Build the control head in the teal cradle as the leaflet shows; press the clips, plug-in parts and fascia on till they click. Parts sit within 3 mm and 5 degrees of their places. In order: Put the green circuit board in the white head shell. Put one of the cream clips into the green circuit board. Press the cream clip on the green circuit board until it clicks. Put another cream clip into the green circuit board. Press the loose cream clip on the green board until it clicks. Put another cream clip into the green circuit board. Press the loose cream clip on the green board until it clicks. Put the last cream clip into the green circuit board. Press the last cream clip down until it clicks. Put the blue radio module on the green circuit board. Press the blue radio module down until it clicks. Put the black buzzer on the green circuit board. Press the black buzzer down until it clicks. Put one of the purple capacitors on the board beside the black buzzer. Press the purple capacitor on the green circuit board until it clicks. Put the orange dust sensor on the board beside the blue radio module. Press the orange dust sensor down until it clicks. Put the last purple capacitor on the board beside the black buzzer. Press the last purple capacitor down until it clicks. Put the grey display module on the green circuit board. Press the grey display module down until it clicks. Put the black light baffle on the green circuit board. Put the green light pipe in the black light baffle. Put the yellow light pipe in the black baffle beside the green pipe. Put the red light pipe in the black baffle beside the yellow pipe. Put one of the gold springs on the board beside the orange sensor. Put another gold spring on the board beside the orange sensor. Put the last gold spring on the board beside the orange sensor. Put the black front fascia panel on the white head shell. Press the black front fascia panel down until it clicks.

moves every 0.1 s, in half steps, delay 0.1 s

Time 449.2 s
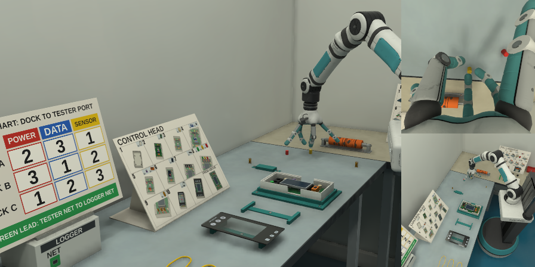C515 R617648742500600499494501600030t500477647i611464631m513518646r487519646l387463629e645524666

R520518534503510500500
R510508514503506500500
hold
hold
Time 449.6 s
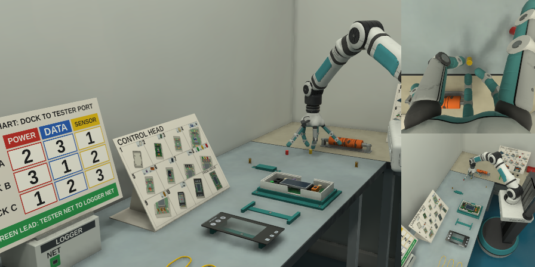C515 R620651747500600500499500600030t500477647i611464631m513518646r487519646l387463629e646529669

hold
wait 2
R498496496
hold
R501496496
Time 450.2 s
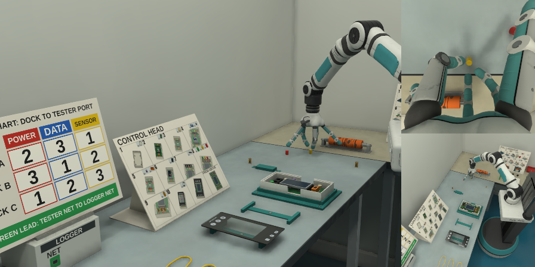C515 R619651747500600500499500600030t500477647i611464631m513518646r487519646l387463629e646529668

hold
hold
R498506496t500501500m500499500r500499500
R495512497t500505500m498497500r503496500
